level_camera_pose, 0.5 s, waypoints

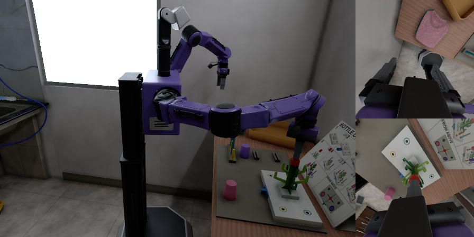R 468 430 751, 1 100 0, 80 -1 -60, 0. L 304 347 1517, 0 100 0, 3 0 -100, 94. Base. Camera 639, 1 37 93, 100 -3 0
R617607438501600500580499440000 L576587629500600500503500400094 B500500500

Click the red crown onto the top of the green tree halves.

R617613437500600500580500440001 L575587629500600500503500400094
